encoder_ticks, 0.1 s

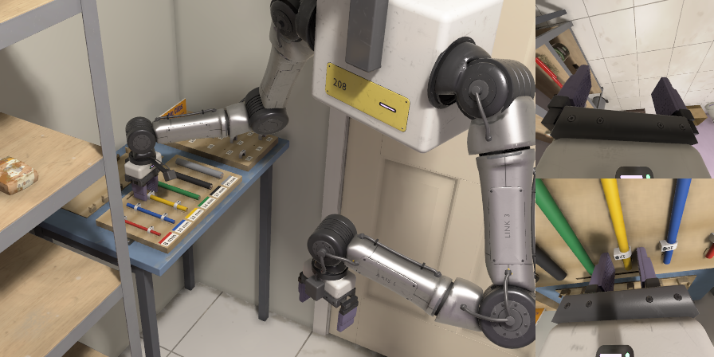R joints -15 24 30 88 28 -87 42, 260 -569 836, 0 -1 -100, 94 34 0, 36. L joints 18 33 -64 125 31 -101 71, 275 111 933, 0 0 -100, 0 100 0, 94. Torso joints 524. Base. Camera 1010 742 1903, -55 -61 -57, -75 66 2
1879,2325,2391,3054,2367,1058,2525,36,2251,2419,1319,3465,2396,903,2856,94,524,0,0,2048

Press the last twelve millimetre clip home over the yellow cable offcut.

1868,2314,2390,3072,2362,1057,2532,36,2250,2420,1319,3466,2396,903,2856,94,524,0,0,2048
